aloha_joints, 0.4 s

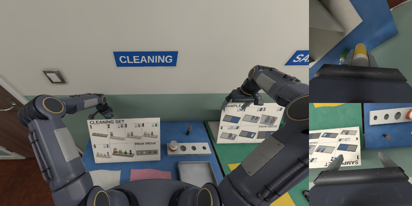R joints 18 22 -7 74 -14 72 -22, 483 -459 323, 8 0 -100, 0 100 0, 110. L joints 19 50 11 77 -34 53 -35, 564 317 109, 3 -2 -100, 67 74 0, 37. Torso joints 590. Base. Camera 54 -2 806, 70 -2 -71, -2 -100 0
[0.339, 0.875, 0.186, 1.339, -0.587, 0.919, -0.605, 0.34, 0.321, 0.385, -0.119, 1.290, -0.249, 1.251, -0.392, 1.00, 0.590, 0.000, 0.000, 0.000]

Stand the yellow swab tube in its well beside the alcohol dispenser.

[0.190, 0.811, 0.214, 1.393, -0.588, 0.990, -0.448, 0.25, 0.321, 0.385, -0.119, 1.289, -0.249, 1.251, -0.392, 1.00, 0.590, 0.000, 0.000, 0.000]
